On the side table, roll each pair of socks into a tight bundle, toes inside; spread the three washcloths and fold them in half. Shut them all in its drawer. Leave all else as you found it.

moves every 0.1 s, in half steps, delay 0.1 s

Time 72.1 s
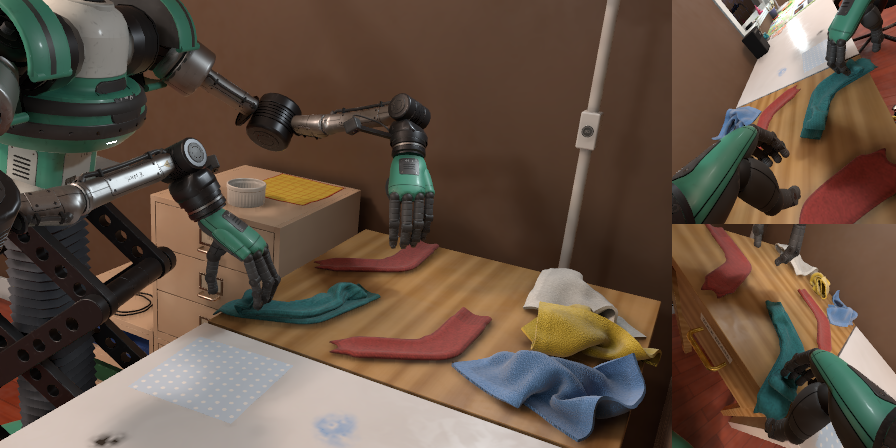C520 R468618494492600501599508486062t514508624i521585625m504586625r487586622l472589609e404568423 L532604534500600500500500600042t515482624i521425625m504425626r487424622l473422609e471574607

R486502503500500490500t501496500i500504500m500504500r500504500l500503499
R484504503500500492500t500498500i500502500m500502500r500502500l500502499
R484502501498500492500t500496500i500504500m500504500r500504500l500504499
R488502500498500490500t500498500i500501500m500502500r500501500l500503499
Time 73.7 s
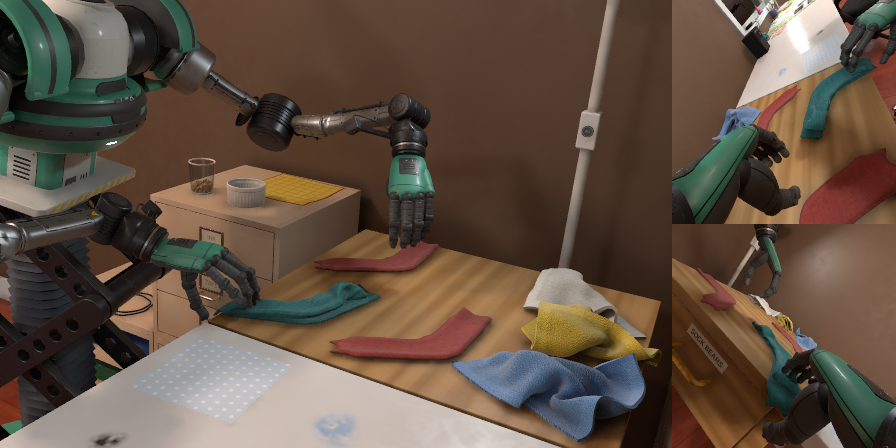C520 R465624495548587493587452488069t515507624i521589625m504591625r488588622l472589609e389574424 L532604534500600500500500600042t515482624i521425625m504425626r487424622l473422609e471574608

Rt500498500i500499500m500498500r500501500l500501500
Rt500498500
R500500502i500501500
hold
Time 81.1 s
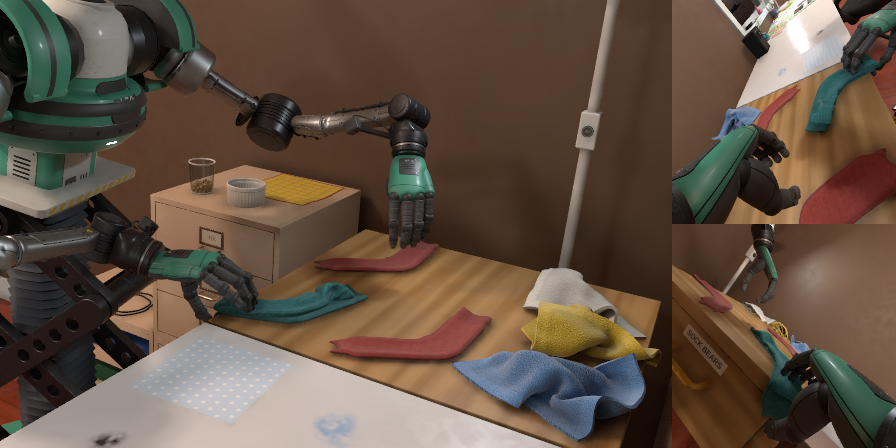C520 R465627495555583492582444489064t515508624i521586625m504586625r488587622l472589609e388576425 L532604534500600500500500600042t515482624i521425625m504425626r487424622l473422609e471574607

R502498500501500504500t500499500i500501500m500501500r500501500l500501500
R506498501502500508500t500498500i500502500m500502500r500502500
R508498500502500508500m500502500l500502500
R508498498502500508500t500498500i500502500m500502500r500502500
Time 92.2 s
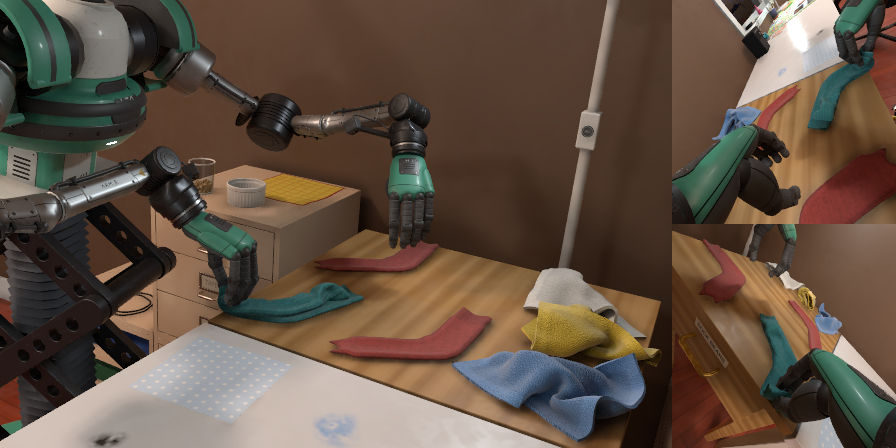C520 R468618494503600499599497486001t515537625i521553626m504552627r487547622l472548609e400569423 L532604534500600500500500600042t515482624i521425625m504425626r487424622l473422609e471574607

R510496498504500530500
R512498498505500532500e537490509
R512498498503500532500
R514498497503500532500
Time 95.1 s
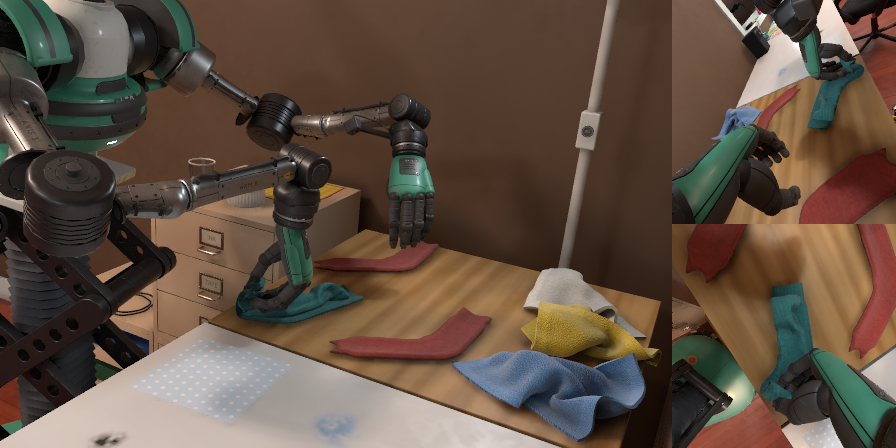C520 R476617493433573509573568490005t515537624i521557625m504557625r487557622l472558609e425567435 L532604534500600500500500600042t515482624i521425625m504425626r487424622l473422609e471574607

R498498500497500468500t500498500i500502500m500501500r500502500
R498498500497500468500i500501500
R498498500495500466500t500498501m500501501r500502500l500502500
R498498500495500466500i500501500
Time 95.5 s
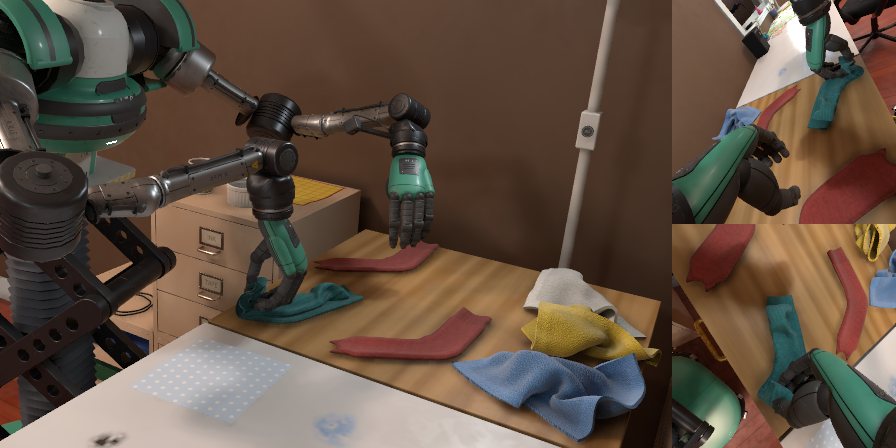C520 R476617493450586507585551488009t515535624i521559625m504559625r487559622l472561609e420566431 L532604534500600500500500600042t515482624i521425625m504425626r487424622l473422609e471574607

R498498500498500470500t500498500i500502500m500502500r500502500l501502500
R498500500497500478500
R500500500498500482500t500498500i500502501m500502500r500502500l500502500
R500502500499500484500r500502500
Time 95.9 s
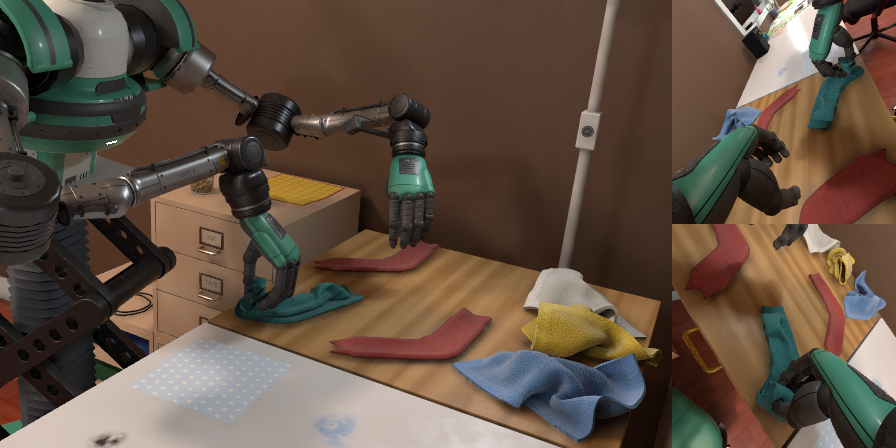C520 R477617493471596504595529487013t515533624i521561625m504561625r487561622l473563609e414566427 L532604534500600500500500600042t515482624i521425625m504425626r487424622l473422609e471574607

R500502500499500484500t500497500i500502500m500502500r500503500l500503500
R500500500496500482500r500502500e490496492
R500500502496500482500t500497500i500503500m500503500r500502500l500503500
R500500500499500484500m500502500
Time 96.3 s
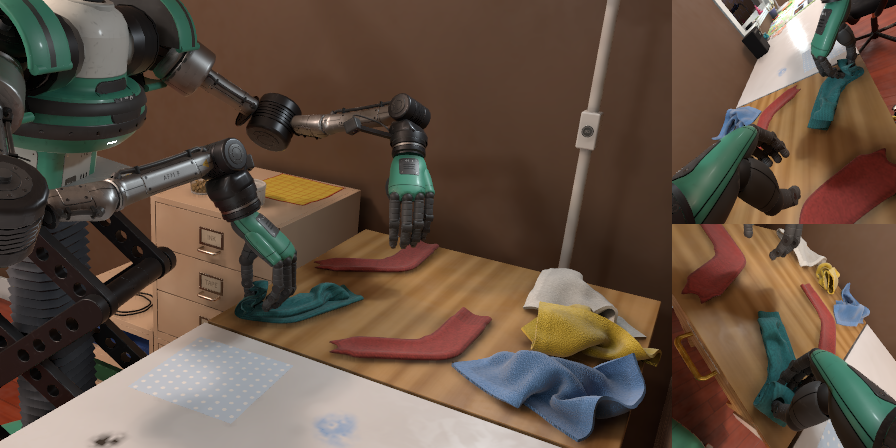C520 R478618493484599502598516487018t515530624i521563625m504563625r487564622l473566609e411566425 L532604534500600500500500600042t515482624i521425625m504425626r487424622l473422609e471574607

R500502500499500484500t501498500i500503500m500503500r500502500l500502500
R500502500499500484500r500502500
R500502500499500484500t500498500i500502500m500502500r500503500l500502500
R500502500499500484500t500498500
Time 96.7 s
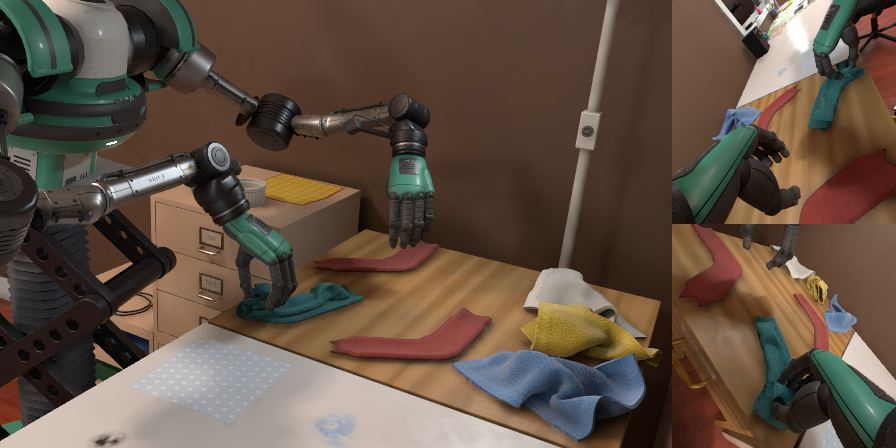C520 R478618493494600501599506486023t515528624i521566625m504566625r487566622l472568609e409567425 L532604534500600500500500600042t515482624i521425625m504425626r487424622l473422609e471574608

R498502500497500486500
R498500502498500492500
hold
R500500500
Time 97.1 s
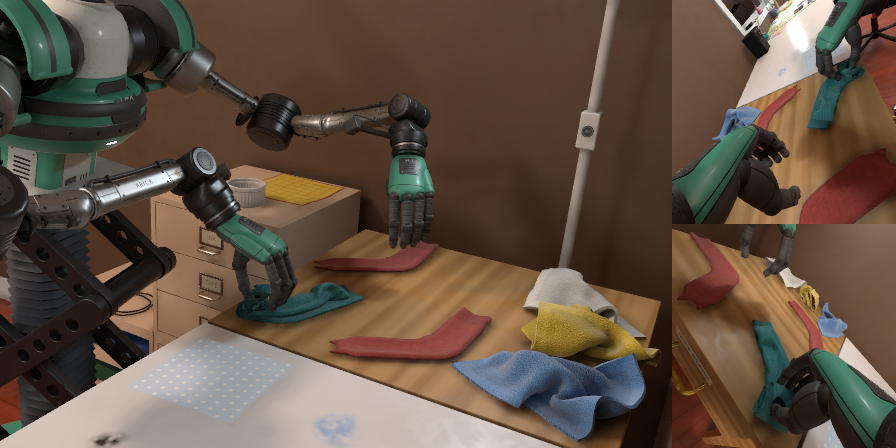C520 R478619493504600499599496486026t515526624i521567626m504567625r487568622l472569609e406567424 L532604534500600500500500600042t515482624i521425625m504425626r487424622l473422609e471574608

hold
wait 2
R500500500500500498500
R498498500499500486500t500499500i500501500m500501500l500501500
R494496501497500474500t500498500i500502500m500502500r500501500l500502500
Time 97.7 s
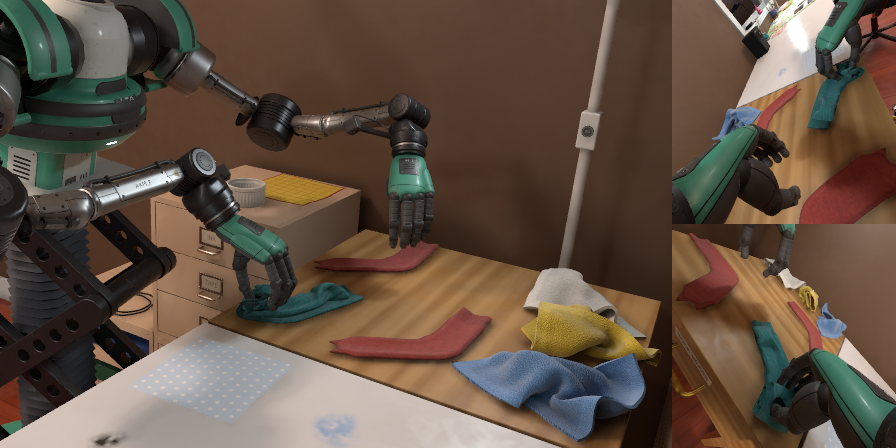C520 R479619493505600499599494486026t515526624i521567626m504567625r487568622l472570609e406567424 L532604534500600500500500600042t515482624i521425625m504425626r487424622l473422609e471574607

R492494500495500466500
R494494501497500466500t500498500i500502500m500502500r500502500l500502500
R494494501497500466500
R494496501495500466500t500501500i500499500m500499500r500498500l500498500e480508500
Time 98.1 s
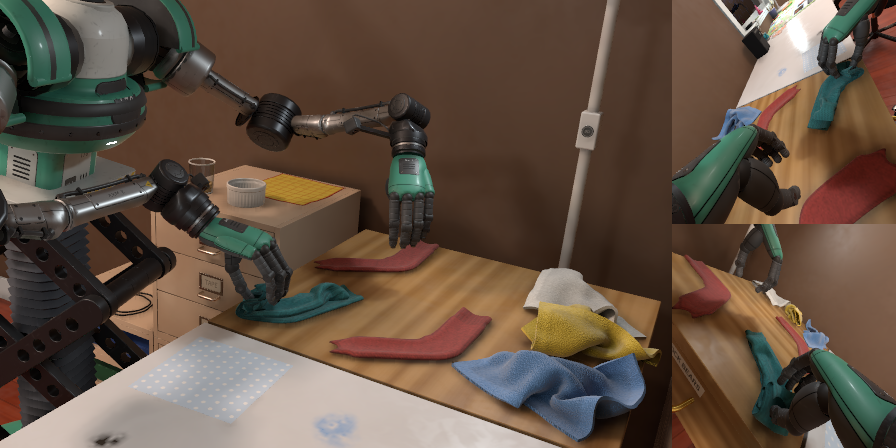C520 R478617492532595496594468487030t515524624i521569626m504570625r487570622l472572609e399570423 L532604534500600500500500600042t515482624i521425625m504425626r487424622l473422609e471574607

R493498504496500470500t501506499i500496499r500493500l500493500
R490500502497500476500t500503500i500497500m500498500r500498500l500498500
R490502500497500478500i500499500r500496500l500496500
R490502500497500478500t500505499i500497500m500498500r500497500l500497500
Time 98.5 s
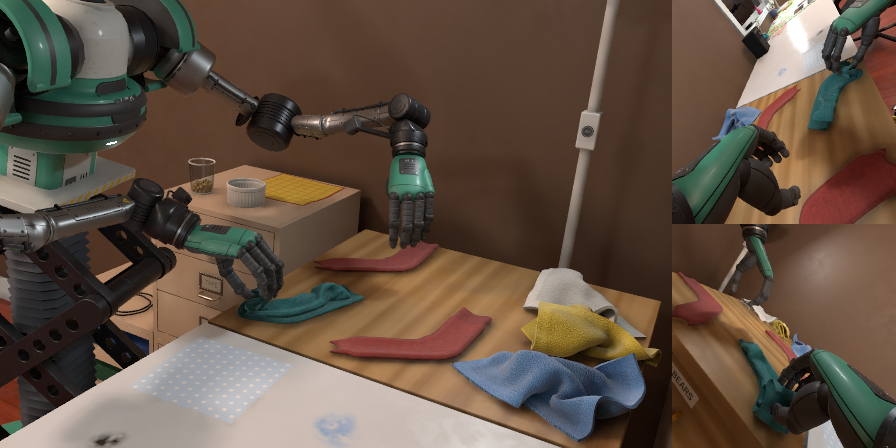C520 R477617493548588493587452488025t515528624i521566625m504568625r487566622l472568609e396571423 L532604534500600500500500600042t515482624i521425625m504425626r487424622l473422609e471574607

R490502502497500478500t501512497i499494498m500496499
R492502502497500476500t501513496i499493498m500496499r500497500l501497500
R492502502497500476500i500494499m500496499
R490502502496500482500t500505499r500498500l500498500
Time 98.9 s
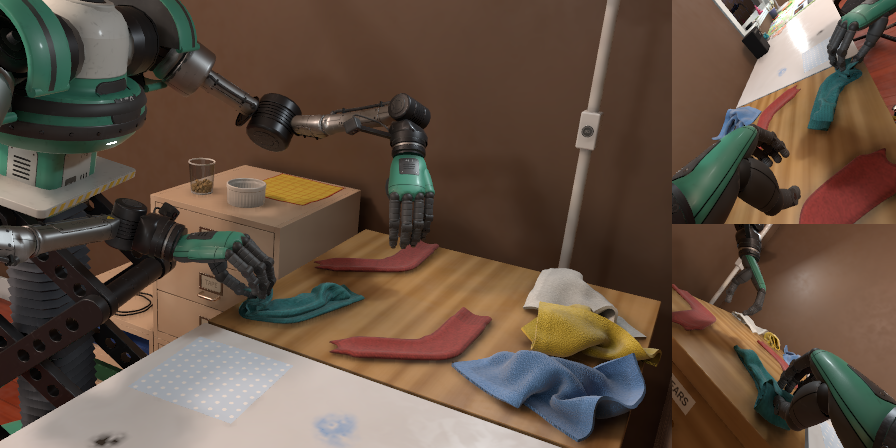C520 R476617493564577491576436489007t516540621i520560624m504563624r487561622l473563609e392574424 L532604534500600500500500600042t515482624i521425625m504425626r487424622l473422609e471574608

R496500501500500502500
R502500500503500524500t500503500i500498500m500498500r500498500l500498500
R506498499505500534500i500497500m500498500r500498500l500497500
R506500499503500536500t500503500m500497500r500497500e521482492
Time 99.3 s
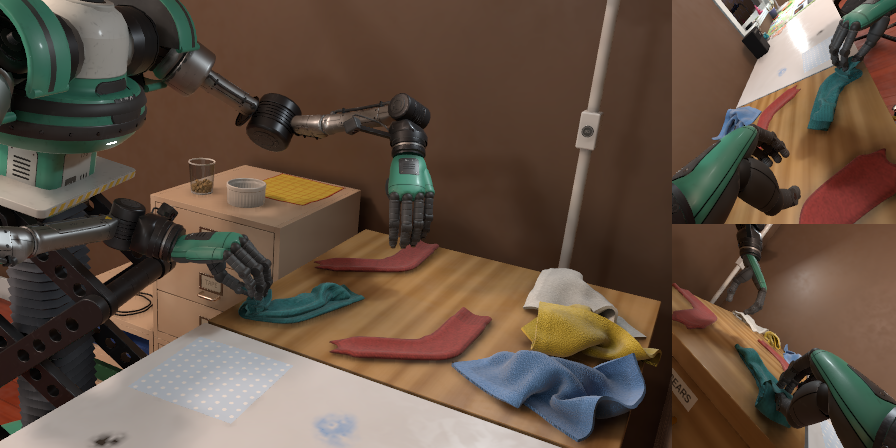C520 R475617493557582492581442489002t516542621i521558624m504561624r487560622l472562609e392574424 L532604534500600500500500600042t515482624i521425625m504425626r487424622l473422609e471574608

R506500499503500534500t500503499i500496499l500498500
R506498499505500534500t500504499m500497500r500497500l500498500
R506498499505500536500t500505499i499495499l500498500
R506500499503500536500l500498500
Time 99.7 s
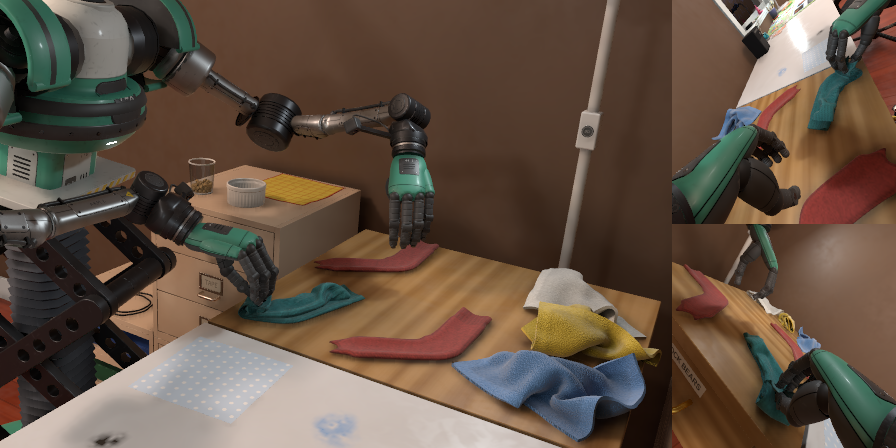C520 R476618493535594495593465487000t516543621i521557624m504558624r487556622l472559609e396570423 L532604534500600500500500600042t515482624i521425625m504425626r487424622l473422609e471574607

R506502499503500536500m500498499r500498500l500498500
R506502499505500536500t501506498i500494498r500498500l500498500e533486503
R506502499505500536500m500498500
R506502499503500536500
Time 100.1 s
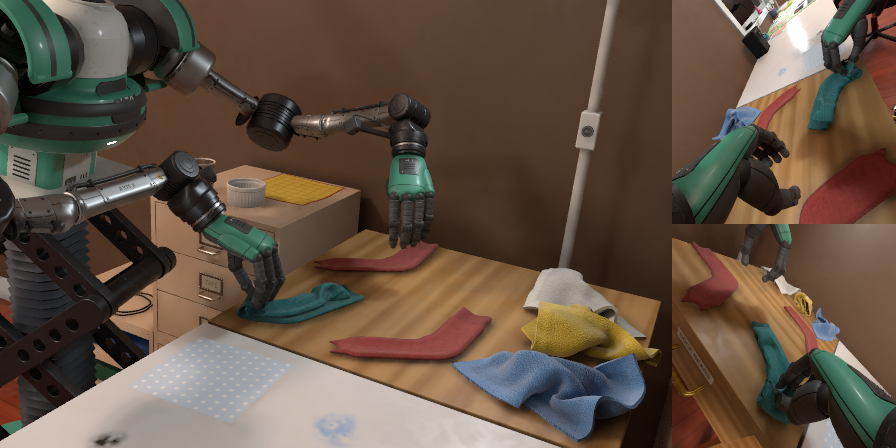C520 R476618493509600499599491486000t516543622i521557625m504556624r487554622l472556609e402568423 L532604534501600500500500600042t515482624i521425625m504425626r487424622l473422609e471574608

R504504501503500536500i500493498r500499500l501499500
R504504499505500532500
R502502500504500520500
R500500500502500508500t500505499i499494498r500499500l500499500
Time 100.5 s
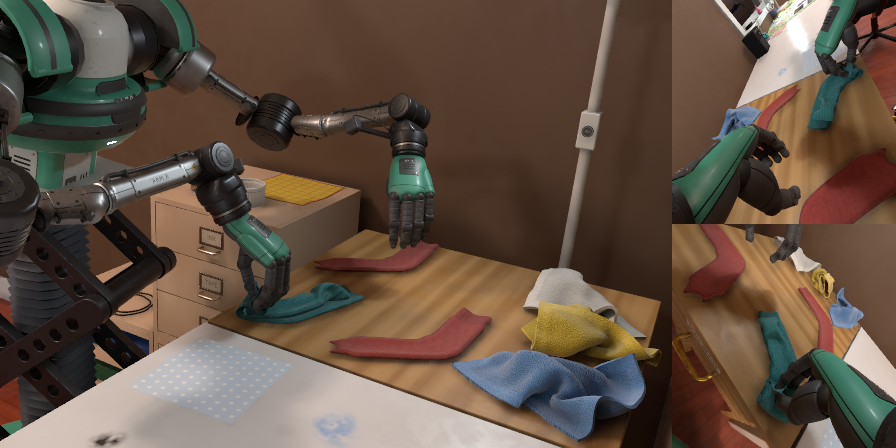C520 R476619493484599502598516487000t516543622i521557625m504556624r487553622l473555609e410567425 L532604534500600500500500600042t515482624i521425625m504425626r487424622l473422609e471574607

Rt500504499i499495498
Rt500503499
R500500500500500502500t500502499
R502500500501500514500t501500500i500497499m500500501r500501500l500501500
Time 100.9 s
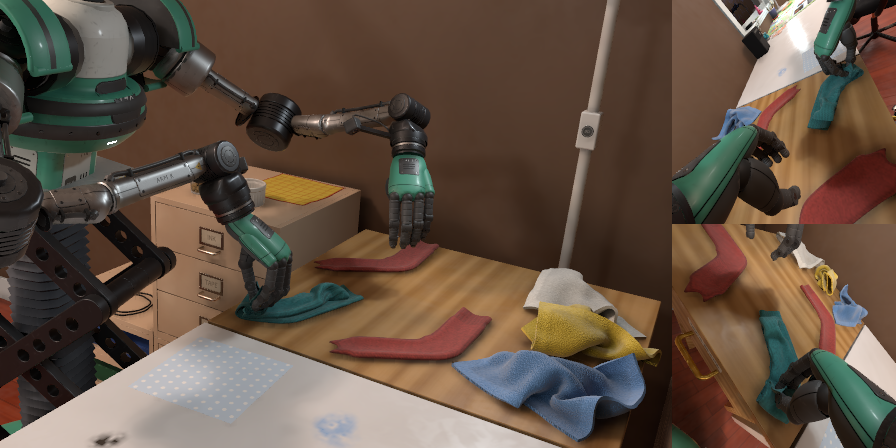C520 R476619493483599502598517487000t515543622i521557625m504556624r487552622l473554609e410567426 L532604534500600500500500600042t515482624i521425625m504425626r487424622l473422609e471574607

R502500500503500524500t500495501i500501500m500502501r500505500l500505500
R502500500504500530500t500493502i500502500m500504501r500507500l500506500
R502500500503500532500t500492502i500504501m500505501r500507500l500506500
R504498499503500532500i500504501m500505501l500505500
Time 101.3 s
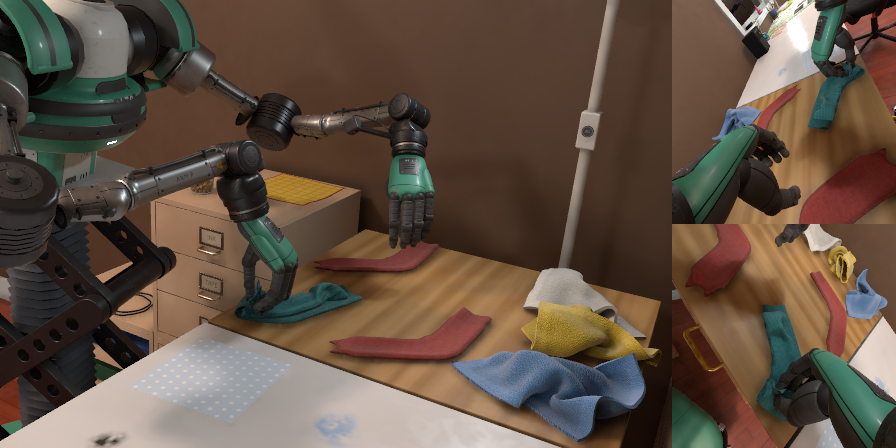C520 R476619493463593505592538487007t515536624i521558625m504558625r487559622l473560609e416567429 L532604534500600500500500600042t515482624i521425625m504425626r487424622l473422609e471574607

R502498500504500528500t500496501i500504501m500505501r500503500l500504500e530494514
R498498500t500497500i500505500m500506501r500503500l500503500
R494500501500500500500r500502500
R492498500499500494500t500497499i500505499m500506500r500503500l500503500
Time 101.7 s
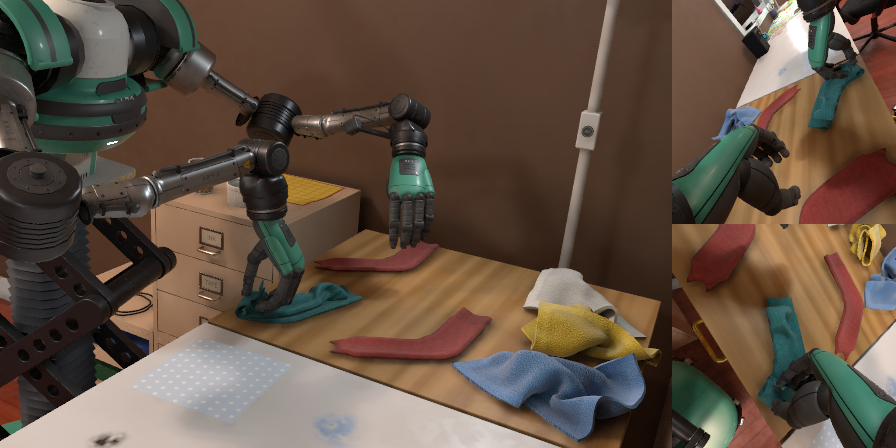C520 R476618493452587507587549488015t515532625i521563626m504562625r487562622l472564609e420566430 L532604534500600500500500600042t515482624i521425625m504425626r487424622l473422609e471574607

R492498500498500492500t500498500
R494500501500500492500t500496500i500505500m500507500r500504500l500504500
R494500501500500492500i500504500
Rm500504501
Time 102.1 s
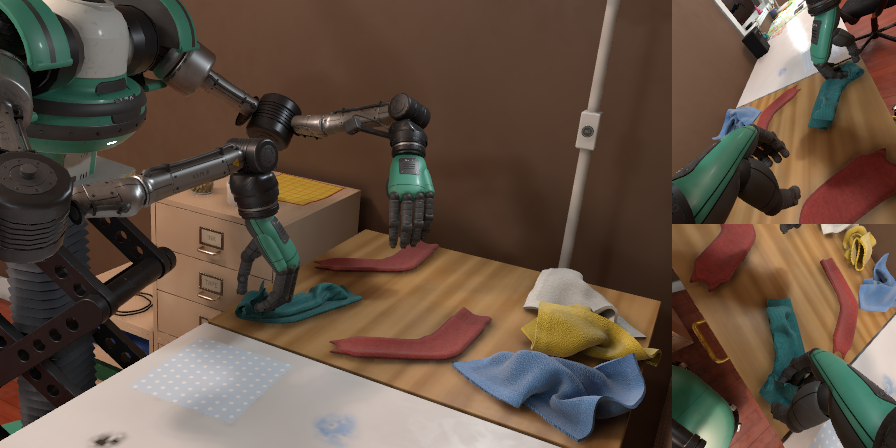C520 R475618493457590506589544488024t515529624i521567625m504567624r487566622l472568609e418566429 L532604534500600500500500600042t515482624i521425625m504425626r487424622l473422609e471574607

hold
Ri501501501
Ri501500501m500501501
Ri500499501
Rm500501501
R498500500500500498500t500498500i500501500m500502501r500502500l500502500
R496502501498500488500
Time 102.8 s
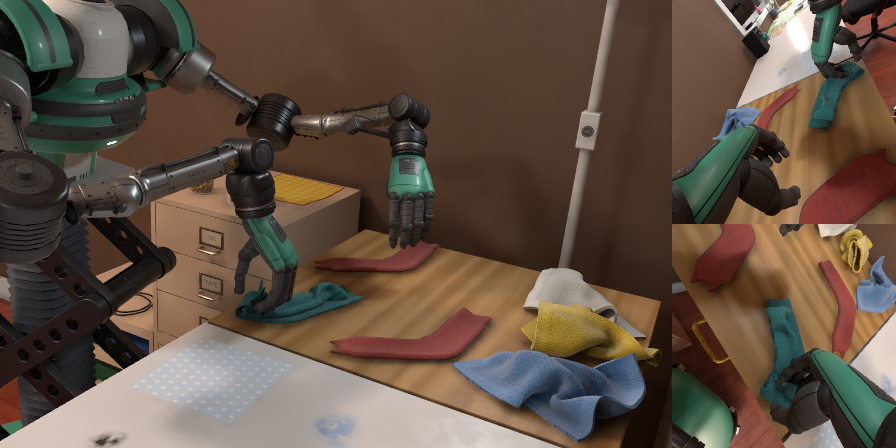C520 R474618493458591506590542488025t515527624i521568626m504568625r487567622l472569609e417566428 L532604534500600500500500600042t515482624i521425625m504425626r487424622l473422609e471574607

R492504502498500480500t500497500i500503500m499504501r500503500l500503500
R488502500497500476500i500503500m499505501
R488502500497500474500t500497500i500505500m500507501r500503500l500503500
R488504500497500474500t500497500m500506501r500503500
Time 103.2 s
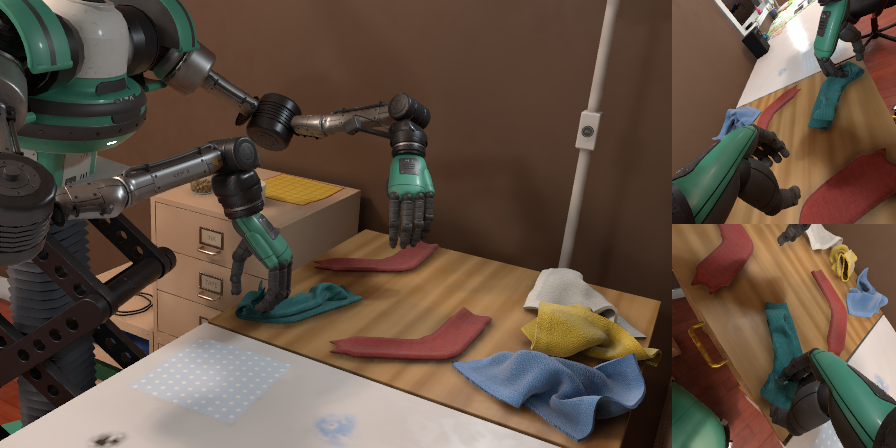C520 R473618493470595504594531487030t515525624i521570625m504569625r487570622l472572609e413566426 L532604534500600500500500600042t515482624i521425625m504425626r487424622l473422609e471574607

R490504502497500474500i500504500m500505501l500502500
R492506502496500472500
R492508502498500470500i500501500
R492508502497500468500m500502500
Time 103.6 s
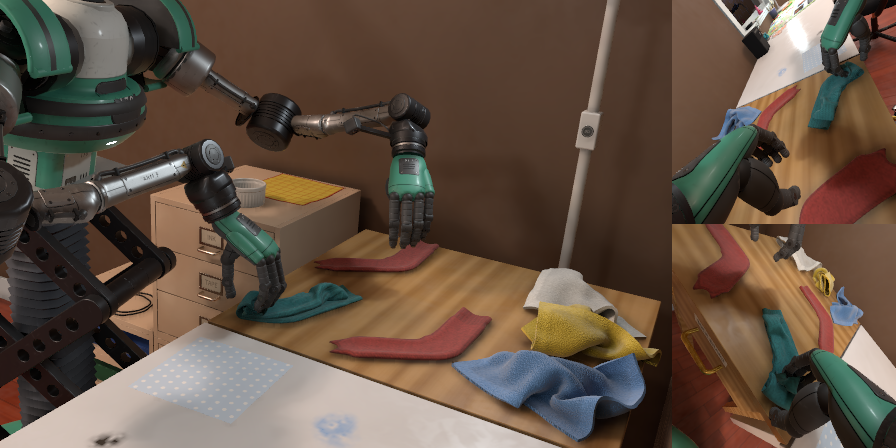C520 R472619493489599501598511486037t515522624i521574625m504574626r487572622l472574609e407567424 L532604534500600500500500600042t515482624i521425625m504425626r487424622l473422609e471574607

R494508501495500468500i500499500m500501500
R494508501495500468500
R494508501496500470500t500502500i500498500m500497500r500498500l500498500e477504497
R498506500498500480500i500499500m500499500r500496500l500496500e487502499
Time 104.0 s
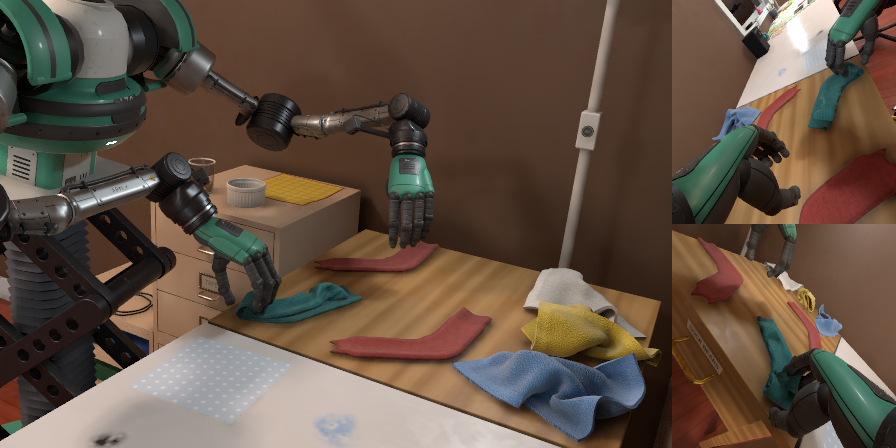C520 R472620494512599498598487486037t515522624i521573625m504574625r487572622l472574609e400569423 L532604534500600500500500600042t515482624i521425625m504425626r487424622l473422609e471574607

R502502500500500490500t501507499i500497500m500498500
R504504499499500494500t502512498i500495499m500497499r500497500
R508504498499500494500t501510498m500498499l500499500
R506502499500500492500t501510498i500494499m500497499r500497500l500498500
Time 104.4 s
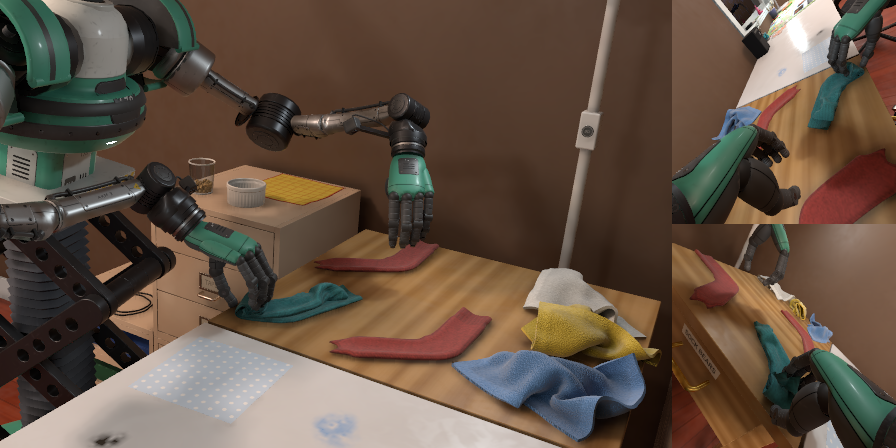C520 R472621494523597496596477487025t516530623i521570625m504570625r487568622l472570609e398569423 L532604534500600500500500600042t515482624i521425625m504425626r487424622l473422609e471574607

R504500499t500508498i500495499m500497500l500497500
R504500499r500498500
R506498499499500504500t500505499i500496500m500497500r500498500l500497500
R506498499499500506500r500498500
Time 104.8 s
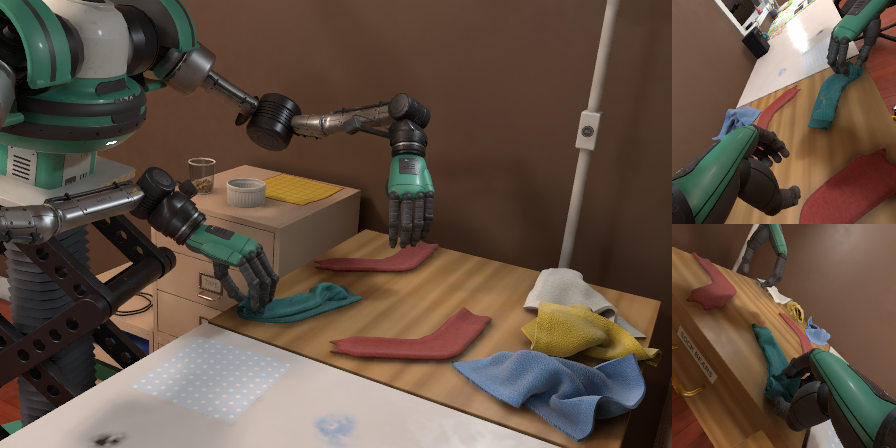C520 R473621493526596497596474487014t516538621i521565624m504567624r487566622l472568609e398570423 L532604534501600500500500600042t515482624i521425625m504425626r487424622l473422609e471574607

R504498499502500508500i500496500m500497500r500497500l500498500
R506496499504500518500t500504499i499496499m500497500r500497500l500497500
R508496498503500526500r500497500
R508496498502500530500i500496499m500498500
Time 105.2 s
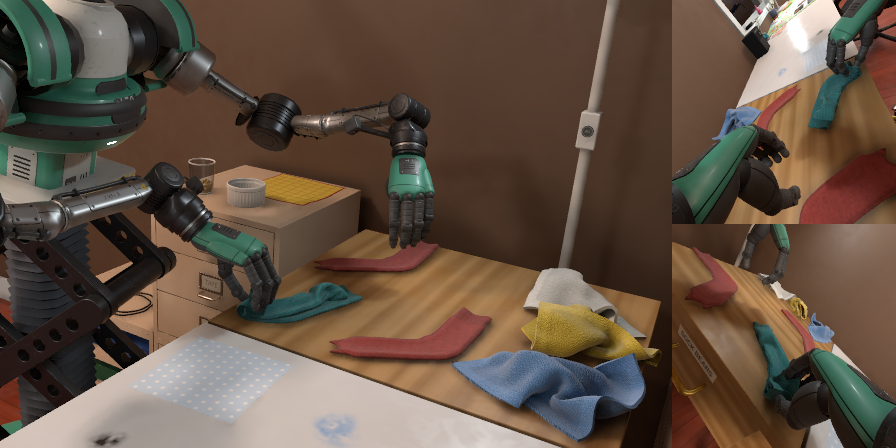C520 R474620493518598498597482486009t516540621i521562624m504564624r487563622l472565610e400569423 L532604534500600500500500600042t515482624i521425625m504425626r487424622l473422609e471574608

R508496498503500532500t500504499l501498500
R506496499505500532500m500498499r500499500
R506496499504500530500m500498500r500499500
R502496500502500518500t501504499i500496499r500498500l500499500
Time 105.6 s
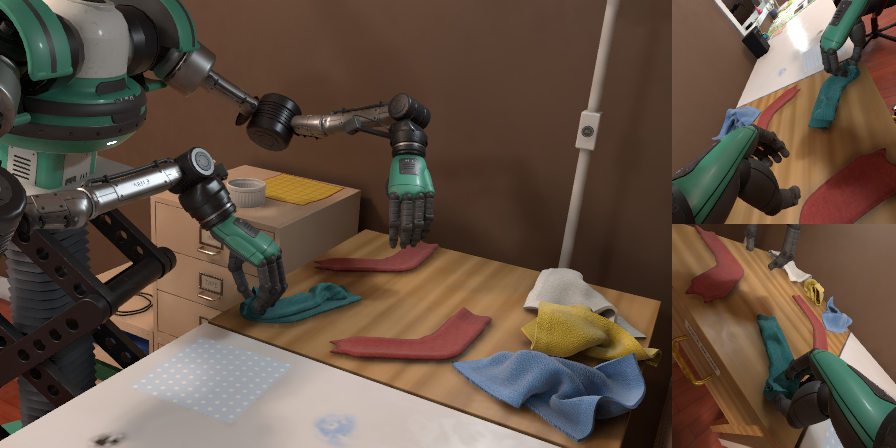C520 R475620493493600501599507486006t516541621i521561624m504562624r487560622l473562609e408567425 L532604534500600500500500600042t515482624i521425625m504425626r487424622l473422609e471574607

R500498500501500506500
Rt501505499m500498500
Rl500499500
Ri499496499r500499500
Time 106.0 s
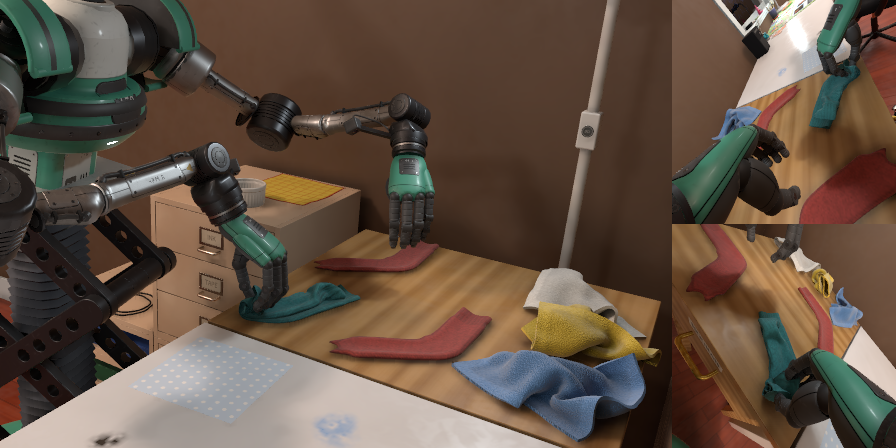C520 R475619493487599502598513486004t516541622i521560624m504561624r487558622l473560609e408567425 L532604534500600500500500600042t515482624i521425625m504425626r487424622l473422609e471574607

Rt500506498i499495499m500498499l500498500
Rr500499500
Rr500499500
hold
R502500500499500504500t501505498i500496499
R506500499499496515500t501504499
R510498500501494522500t501506498e528490508
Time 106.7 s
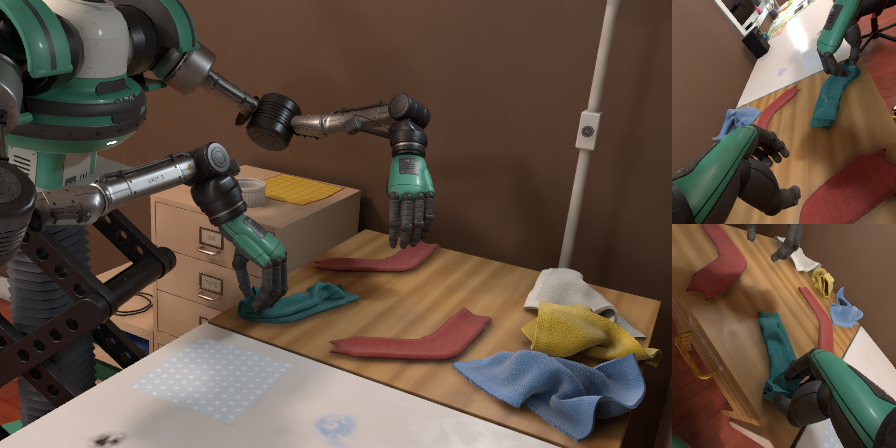C520 R475619493485599501598515487004t516541622i521560624m504560624r487557622l472559609e410567425 L532604534500600500500500600042t515482624i521425625m504425626r487424622l473422609e471574607

R510498500501492526500
R510498500502492528500r500499500
R510498500500492529500t500505498
R512496500499492527500t500506498i500496499
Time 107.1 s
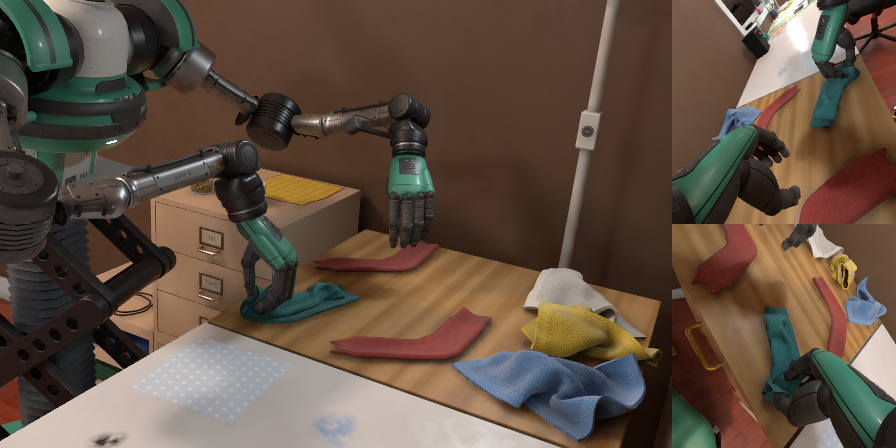C520 R476619493465594501594535492004t516541622i521560624m504560624r487557622l472559609e417565428 L532604534500600500500500600042t515482624i521425625m504425626r487424622l473422609e471573607

R510498500499492527500m500498500
R510498500501494526500t501507498
R510500500501494526500t501506498l500499500
R510498498499492527500i500495499
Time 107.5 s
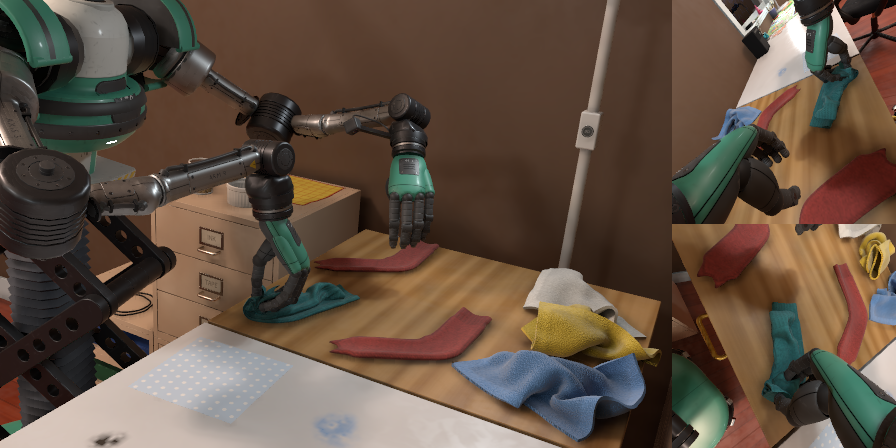C520 R478618493447585500585553498004t516541622i521559624m504559624r487556622l472559609e424565433 L532604534500600500500500600042t515482624i521425625m504425626r487424622l473422609e471573607

R510498500500492529500t500505498i500496499r500499500
R510500500502492528500t500504499
R510500500501492526500i500497499l500499500
R508498500501494522500t500503499
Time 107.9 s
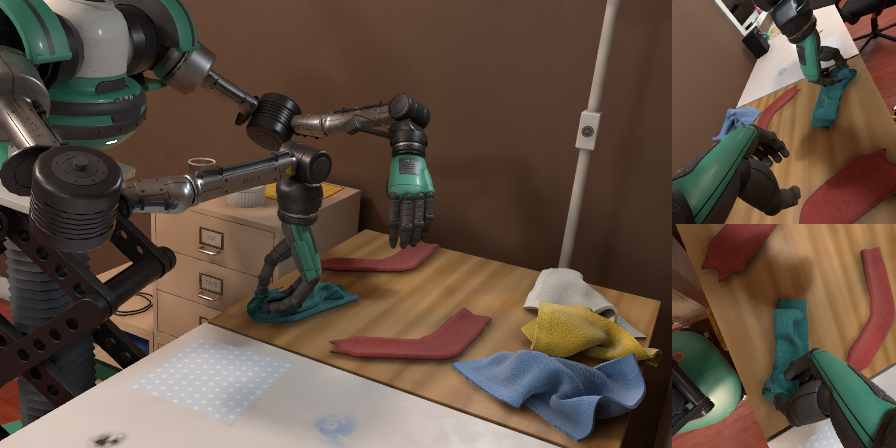C520 R479618493432574497574568502004t516540623i521559625m504559624r487556622l472558609e430565438 L532604534500600500500500600042t515482624i521425625m504425626r487424622l473422609e471573607

R504498501499496513500t500502500i500498500
Rt500501500i500499500m500500501
R498500500500500500500
Rt500501500r500499500l500499500
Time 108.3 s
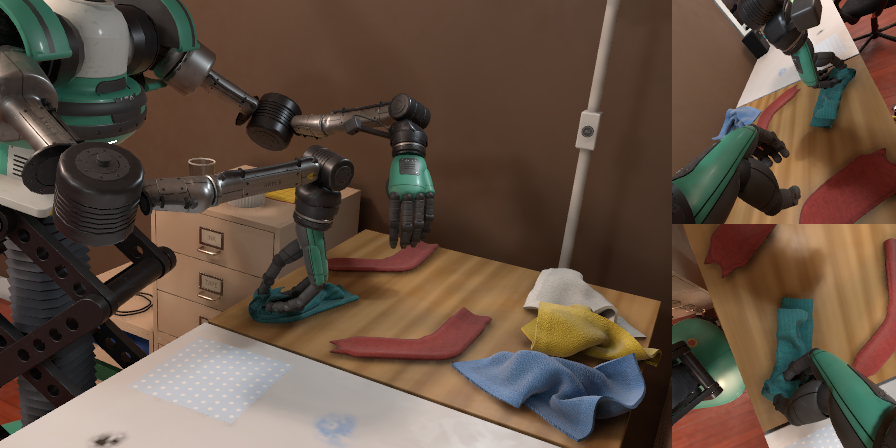C520 R480617493425566494566575505005t516539624i521559625m504559624r487556622l472557609e434565442 L532604534500600500500500600042t515482624i521425625m504425626r487424622l473422609e471573607

Rt499500500
R500500500499500496500
R502498500500500490500t499498500i499500500r500502500l500503500
R502496500501500485500t500495500i500502500m500502500r500506500l500506500
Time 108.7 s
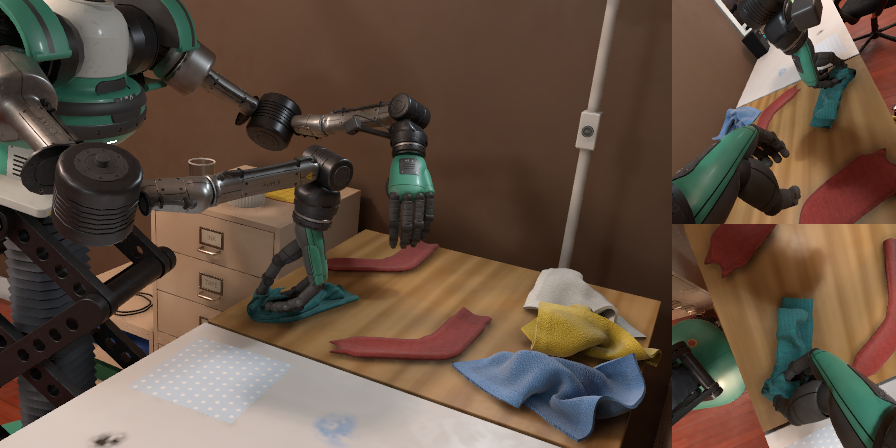C520 R480617493426567495566575505006t515538624i521559625m504559625r487555622l472556609e433565442 L532604534500600500500500600042t515482624i521425625m504425626r487424622l473422609e471573607

R502496500503500485500t500495500r500506500l500506500
R502498502503500483500t500495500i500502500m500503500r500505500l500505500
R502498500501500484500r500503500
R504498499501500485500i500502500m500502500r500503500l500503500
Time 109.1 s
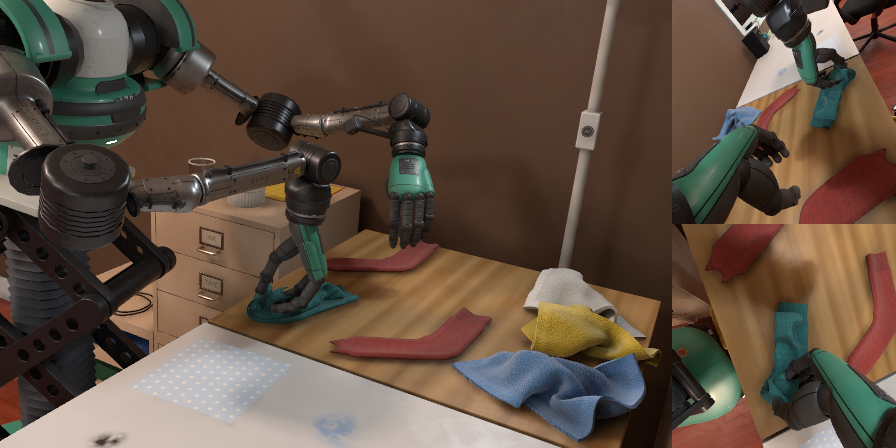C520 R481617493435576495576565505014t515532624i521561625m504561625r487561622l472563609e430565438 L532604534500600500500500600042t515482624i521425625m504425626r487424622l473422609e471573607

R504498499501500485500e488494484
R502498502501500484500t500498500i500502500m500502500r500502500l500502500
R502498502503500483500
R502500500503500483500t500497500i500502500m500502500r500502500l500502500
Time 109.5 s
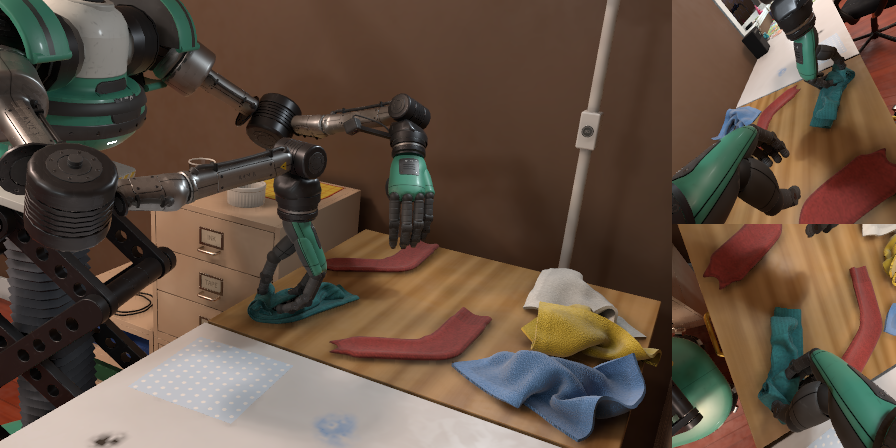C520 R482617493443582496582557506017t515531624i521563625m504563625r487564622l472566609e428564435 L532604534500600500500500600042t515482624i521425625m504425626r487424622l473422609e471574607

R500500500501500484500
R500498502501500484500t500498500i500503500m500503500r500503500l500503500
R502498502503500483500
R502500500502500481500t500498500i500503500m500503500r500502500l500503500
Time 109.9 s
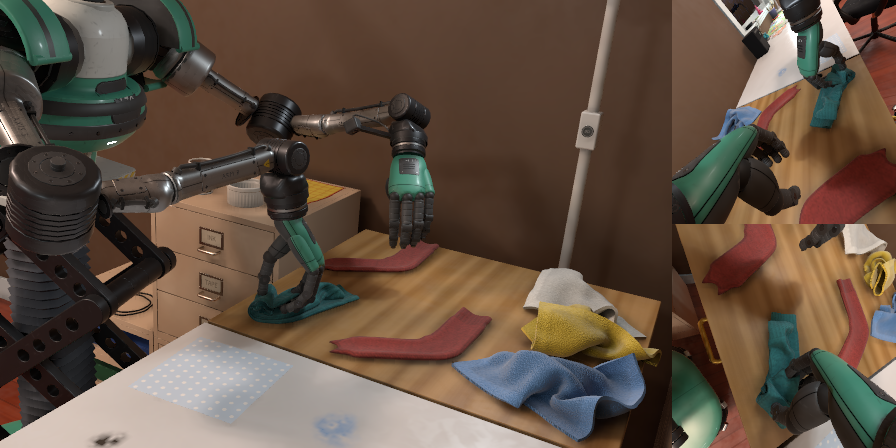C520 R483617493454589496588546506022t515528624i521565625m504565625r487566622l472568609e424565433 L532604534500600500500500600042t515482624i521425625m504425626r487424622l473422609e471574607

R502500500502500481500
R500500500501500484500t500497500i500502500m500502500r500502500l500502500
R502498500501500484500
R502500502503500483500t500497500i500502500m501502500r500503500l500502500
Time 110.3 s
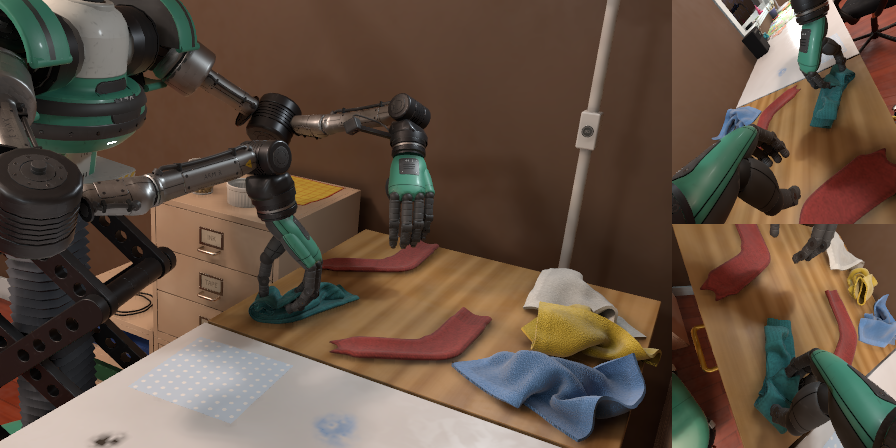C520 R484617493466594497594534506027t515526624i521568625m503568625r487568622l472571609e420565430 L532604534500600500500500600042t515482624i521425625m504425626r487424622l473422609e471574607

R502500502503500483500
R500500500501500487500m500501500
R500500500501500494500
R500500500
